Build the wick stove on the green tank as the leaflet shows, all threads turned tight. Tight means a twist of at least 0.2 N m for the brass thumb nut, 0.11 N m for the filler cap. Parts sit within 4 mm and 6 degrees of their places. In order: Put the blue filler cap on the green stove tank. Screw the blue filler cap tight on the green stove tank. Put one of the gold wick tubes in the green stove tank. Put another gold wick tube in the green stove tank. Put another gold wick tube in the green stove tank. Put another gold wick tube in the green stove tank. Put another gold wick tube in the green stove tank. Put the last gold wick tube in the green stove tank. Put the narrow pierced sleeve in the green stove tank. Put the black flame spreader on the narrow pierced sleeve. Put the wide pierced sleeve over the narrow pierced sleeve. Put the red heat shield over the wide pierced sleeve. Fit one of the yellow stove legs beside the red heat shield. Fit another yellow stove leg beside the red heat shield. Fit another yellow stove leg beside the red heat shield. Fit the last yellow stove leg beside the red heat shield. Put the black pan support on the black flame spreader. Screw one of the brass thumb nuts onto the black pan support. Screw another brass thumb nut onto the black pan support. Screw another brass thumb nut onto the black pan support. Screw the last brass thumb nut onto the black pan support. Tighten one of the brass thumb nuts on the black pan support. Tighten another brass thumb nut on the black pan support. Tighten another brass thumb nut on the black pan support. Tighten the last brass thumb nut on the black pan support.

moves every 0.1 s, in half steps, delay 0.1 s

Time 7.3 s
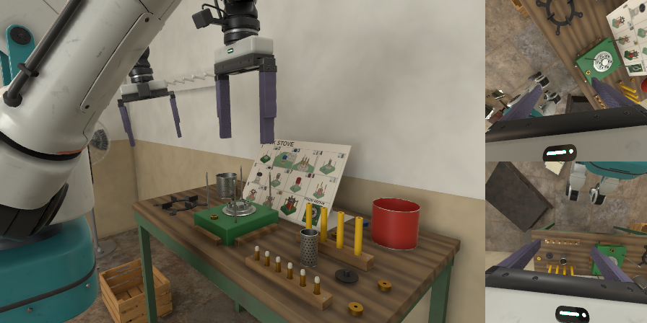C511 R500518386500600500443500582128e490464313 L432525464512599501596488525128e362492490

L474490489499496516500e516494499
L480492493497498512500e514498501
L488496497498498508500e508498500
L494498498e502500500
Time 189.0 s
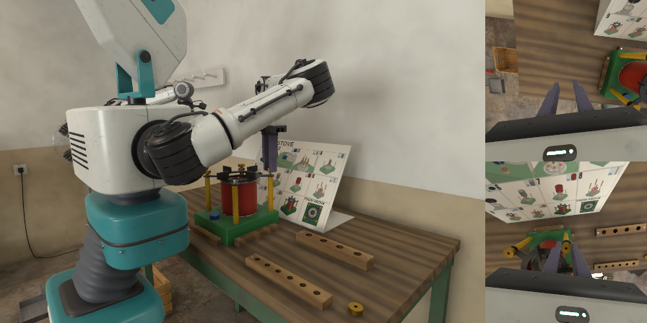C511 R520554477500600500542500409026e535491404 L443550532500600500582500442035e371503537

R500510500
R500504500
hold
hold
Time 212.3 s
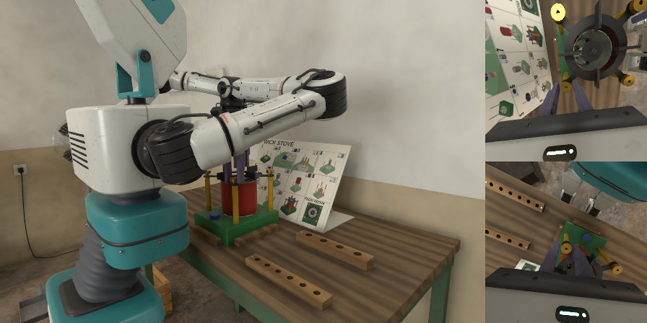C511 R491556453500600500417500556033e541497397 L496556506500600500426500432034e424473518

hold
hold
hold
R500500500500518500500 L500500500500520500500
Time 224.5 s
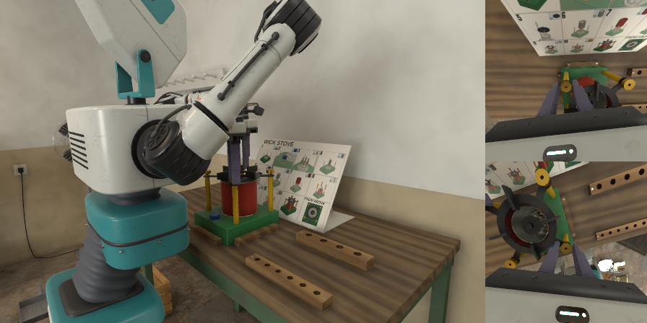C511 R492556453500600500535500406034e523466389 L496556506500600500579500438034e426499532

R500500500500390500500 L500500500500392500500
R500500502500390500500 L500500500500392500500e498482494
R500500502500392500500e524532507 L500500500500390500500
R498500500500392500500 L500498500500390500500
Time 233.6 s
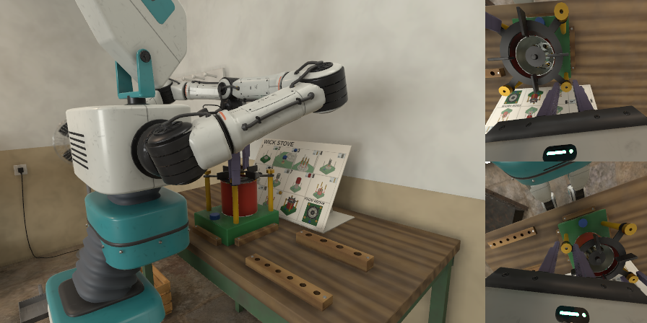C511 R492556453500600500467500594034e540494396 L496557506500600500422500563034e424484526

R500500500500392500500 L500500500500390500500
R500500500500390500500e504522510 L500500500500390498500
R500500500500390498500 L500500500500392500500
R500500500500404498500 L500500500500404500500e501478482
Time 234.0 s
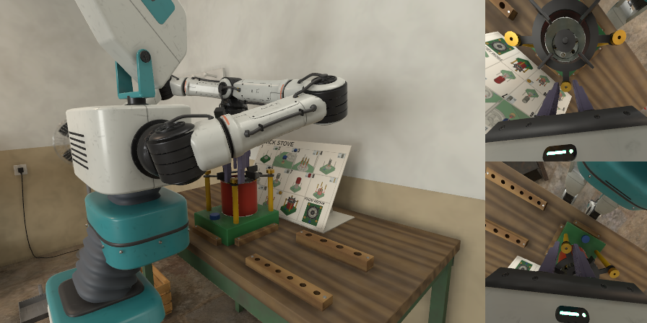C511 R492556453499600500408499539034e542500398 L496557506500600500401500485034e424479523

R500502500500424500500 L500500500500422500500
R500500500500452500500 L500498500500452500500
R500500500500480500500
hold
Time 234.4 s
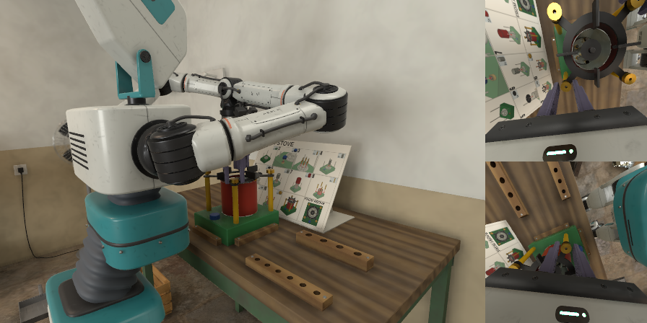C511 R491556453500600500402500482034e542504399 L496556506500600500425500433034e424475520

L500502500500500500500
R500500500
R500500500500502500466 L500500500500500500466
hold
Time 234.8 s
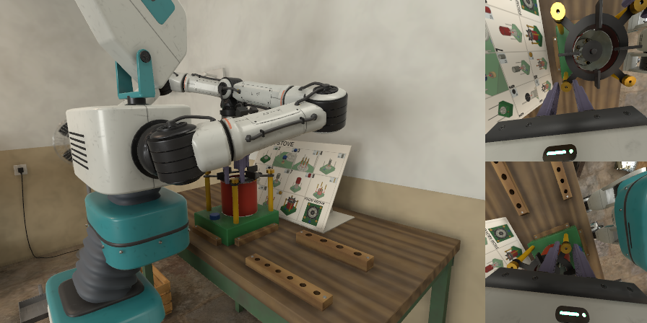C511 R491556453500600500402500480034e542504399 L496557506500600500426500432034e424475520

L500500500
hold
hold
hold
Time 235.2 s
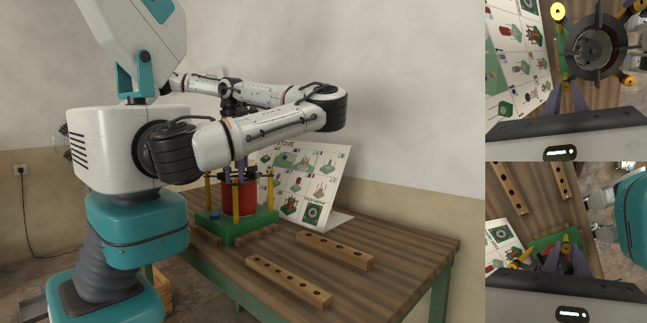C511 R491556453500600500402500481024e542504399 L496556506500600500426500432024e424475520

hold
R500500500500518500500 L500500500500520500500
R500500500500546500500e498484494 L500500500500546500500
R500500500500574500500 L500500500500570500500e498512510
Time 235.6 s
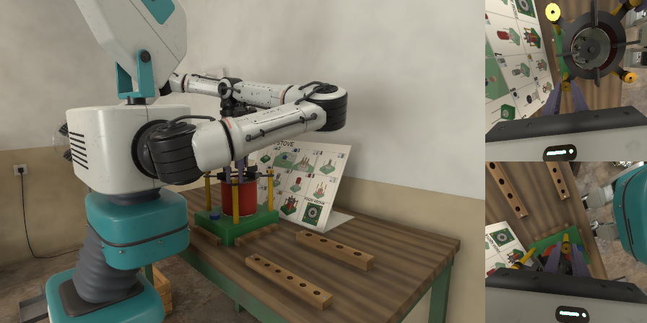C511 R491556453500600500400500491024e542504399 L496556506500600500419500441024e424476520

R500500500500594500500 L500500500500590500500
R500500500500604500500 L500500500500600500500
R500500500500606500500 L500500500500602500500e499520516
R500500500500606500500 L500500500500602500500
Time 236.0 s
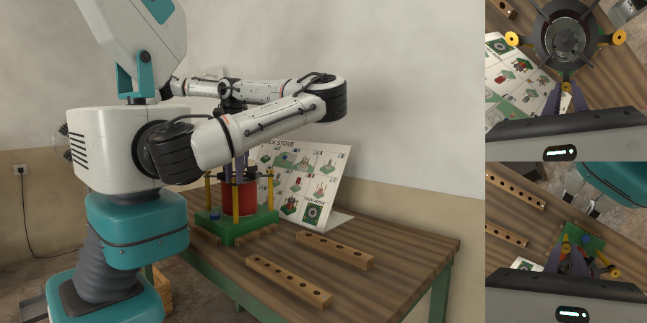C511 R491556453500600500419500559024e541499397 L496556506500600500400500505024e424480523

R500500500500608500500e492470490 L500500500500602500500
R500500500500608500500 L500500500500602500500e500520510
R502500500500606500500 L500500500500604500500
R502500500500606500500 L500500500500604500500e502518510
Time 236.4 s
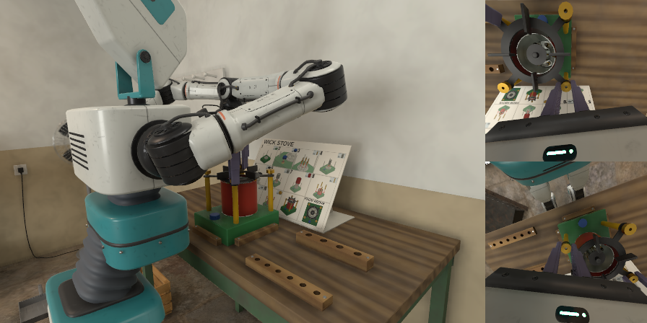C511 R491556453500600500487500599024e540493395 L496557506500600500433500574024e424485526

R502500500500608500500 L500500500500602500500
R502500500500608500500e488468489 L500500500500602500500e502516508
R500500498500606500500 L500500500500602500500
R500500498500606500500 L500500500500602500500
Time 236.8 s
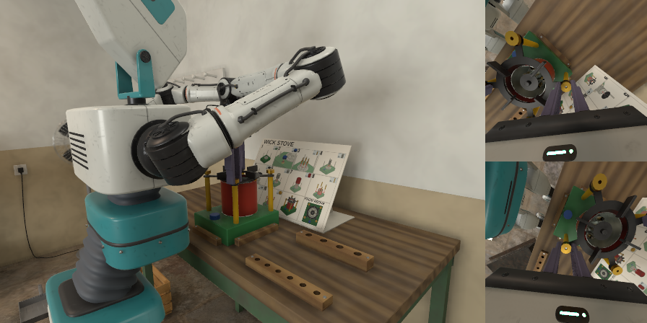C511 R491556453500600500563500577024e537487394 L496557506500600500504500600024e424489528

R500500498500606500500 L500500500500604500500e504516506
R500500498500606500500 L500500500500604500500
R500500498500608500500e480464489 L500500500500602500500
R500500498500608500500 L500500500500602500500
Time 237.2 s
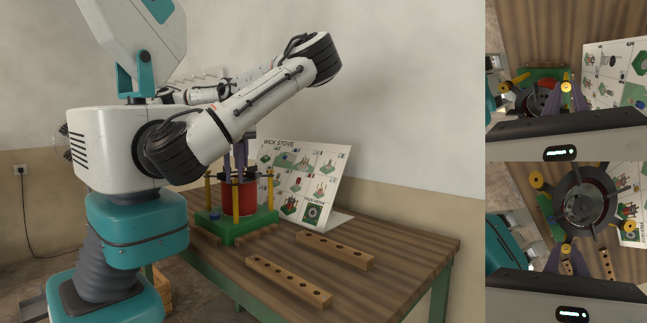C511 R491556453500600500600500507024e535481392 L496557506500600500574500568024e425493530

R500500498500606500500 L500500500500604500500e506512502
R500500498500606500500 L500500500500604500500
R500500498500608500500e472462491 L500500500500604500500
R500500498500608500500 L500500500500606500500
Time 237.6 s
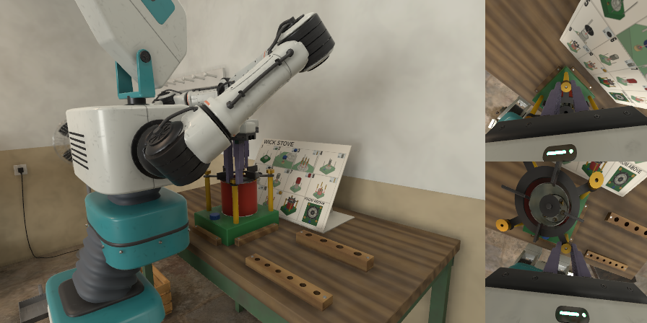C511 R492556453500600500574500433024e530473390 L496557506500600500600500498024e425496531

R500500500500610500500 L500500498500608500500e502510502
R500500500500612500500 L500500498500594500500
R500500500500610500500 L500500500500576500500
R500500500498596500500 L500500500500548500500
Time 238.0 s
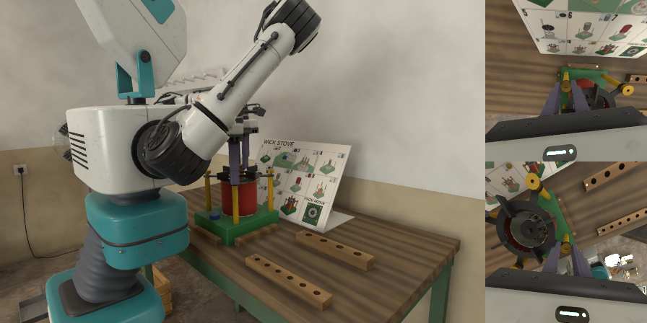C511 R491556453500600501502501400027e523466389 L496557506500600500573500432025e426499532

R500500500498578500500e464470498
R502498500500550500500 L500500500500506500500
R500498500
hold
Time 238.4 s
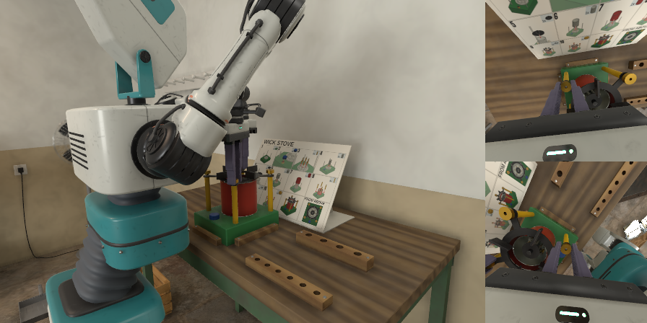C511 R491557453500600500456500410026e516460388 L496557506500600500564500423025e427500532

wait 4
R500496502
hold
hold
R500496502500502500510 L500500500500502500510
R500496502500502500509
hold
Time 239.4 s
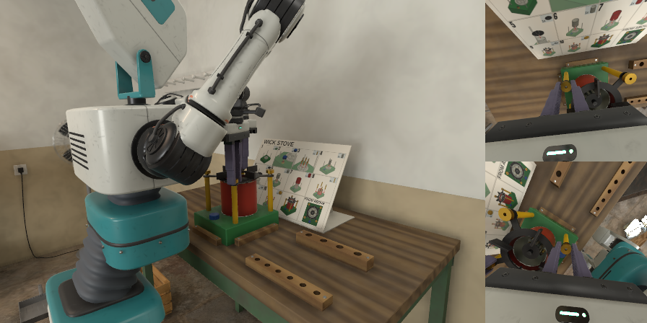C511 R491557453500600500455500411026e516460388 L496557506500600500563500422026e427500532

hold
hold
hold
R500496498 L500502500500486500500
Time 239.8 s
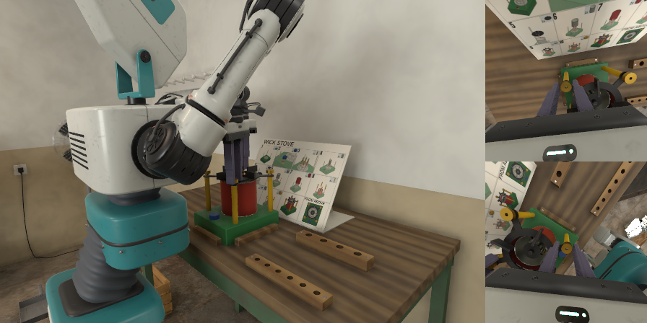C511 R491556453500600500455500411035e516459388 L496557506500600500563500422035e427500532

R502478502500496500500 L500500500500444500500e496488498
R508464506500490500500 L500500500500408500500
R519468515500480500500 L500498500500394500500
R527478523500472500500 L498500500500392500500e498484496
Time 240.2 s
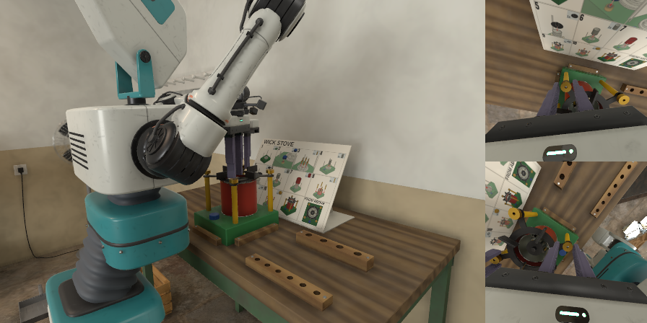C511 R493551454500600500460500408035e516459387 L496557506500600500592500460035e426498531

R531486527500468500500 L500500500500390500500
R533490528500466498500 L500500500500390500500e496484496
R535492528500464498500 L500500500500392500500
R533492530500464500500 L500494500500404500500e498482494
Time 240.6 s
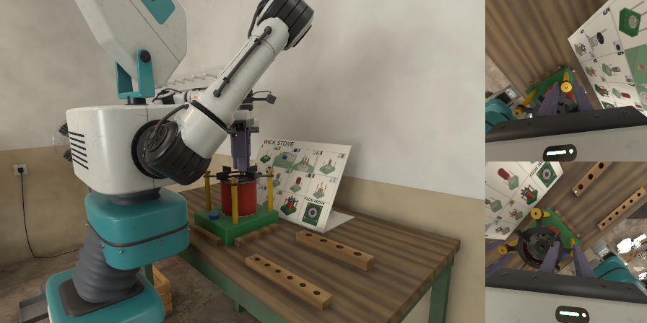C511 R500548460500600500484500401035e520463389 L496557506500600500591500541035e425495531

R533492530500464500500 L496478498500442500500
R533492528500464500500 L490464492500474500500
R533492528502466500500 L481466485500480500500
R533492530502466498500 L473476477500474500500
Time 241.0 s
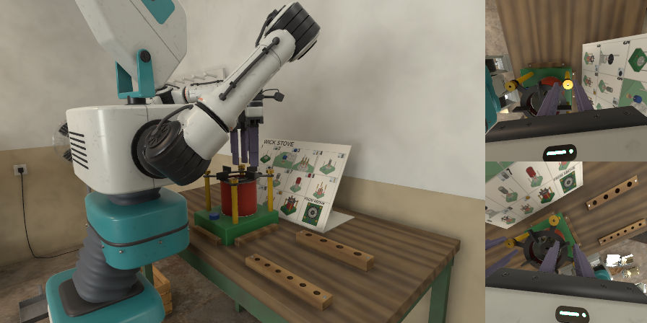C511 R507546466500600500511500401035e524468393 L495551505500600500568500574035e424491530

R533494530500464498500 L469486473500468502500
R533496528500464500500 L467490472500464502500e478478497
R533504528500466500500 L465492472500464500500
R531514525500468498500 L465490470498466500500
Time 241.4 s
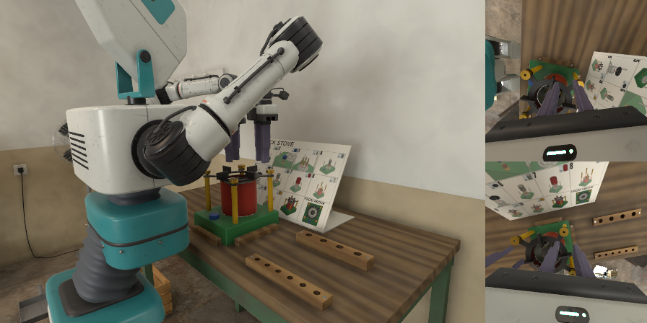C511 R515545472500600500538500407035e526472398 L488548499500600500547500588035e420487529

R525528523500472498500 L467492472498466500500
R519540519502480500500 L467492472500464502500
R510544508502490500500 L467490470500464502500
R504536502500488500500 L465492470498464500500
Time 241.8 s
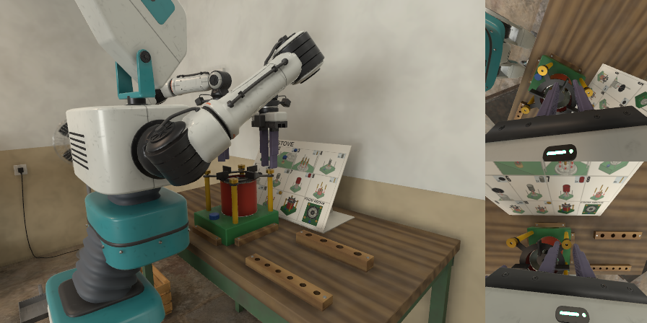C511 R520551477500600500554500416035e529478402 L480546493500600500522500598035e415484529

R500518500500468500500 L465494472498466500500e476480495
R500504500500442500500 L465496472500466502500
R500500500500416500500 L467502470500464502500
R500500500502402500500e510516500 L469512475500466500500
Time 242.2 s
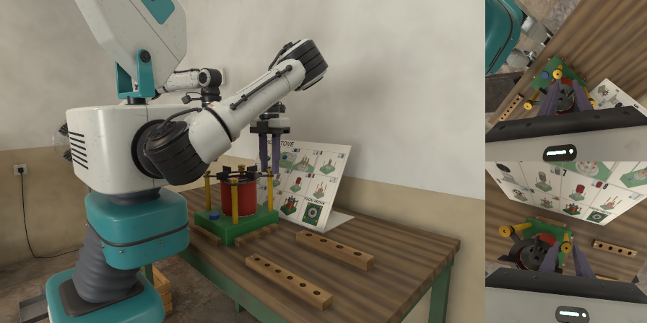C511 R520555477500600500578500438035e531482403 L472545486500600500495500600035e410479528

R500500500502396500500 L475528479498474500500
R500500500500394500500 L481540483498480500500
R502500500500394500500 L490544492
R500500500500396500500 L496536498500482500500
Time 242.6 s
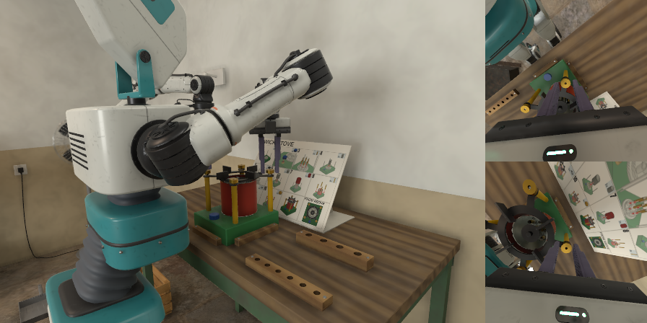C511 R520555477500600500599500512035e533486403 L467552482500600500476500597035e408479528

R500500500500396500500e506514502 L498520500500444500500e500486490
R500500500500394500500 L500506500500408500500e495470482
R500500500500394500500 L500498498500394500500
R500500500500394500500 L500498500500392500500e491468478
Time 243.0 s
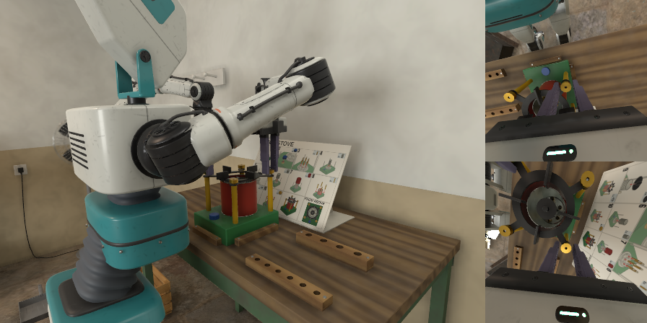C511 R520555477500600500560500580035e535490403 L467556482500600500433500574035e408477527

R500500500500396500500 L500500500500390500500
R500500500500396500500 L500500500500390500500e491468474
R500500500500394500500 L500500500500392500500
R500500500500394500500 L502500500500406500500e491470474
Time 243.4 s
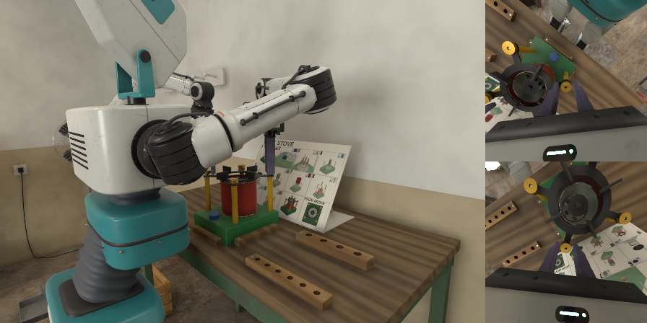C511 R520555477500600500485500599035e537494404 L467556482500600500400500501035e406470522

R500502500500396498500 L502498500500446498500
R500500500500400498500e502508502 L500498500
R500500500500416500500
R500500500500438500500
